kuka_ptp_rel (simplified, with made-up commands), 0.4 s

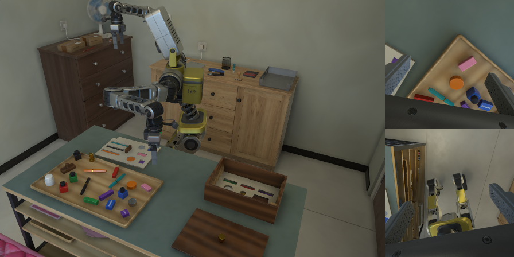R joints 156 15 -126 72 -29 103 -137, 390 -105 1246, 0 0 -100, 0 -100 0, 110. L joints 100 39 74 105 79 97 41, 41 601 987, -1 0 -100, -10 99 0, 110. Torso joints 358. Base. Camera -177 1643 1747, 5 -86 -51, -100 -8 4

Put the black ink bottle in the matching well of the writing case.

R: PTP_REL {A1 0.08, A2 0.04, A3 0.02, A4 0.09, A5 0.02, A6 -0.01, A7 0.05}
L: PTP_REL {A1 0.03, A2 0.06, A3 -0.02, A4 0.00, A5 0.00, A6 0.01, A7 -0.06}
SET_base({forward 1.0, left -0.1, turn_left -11.33})
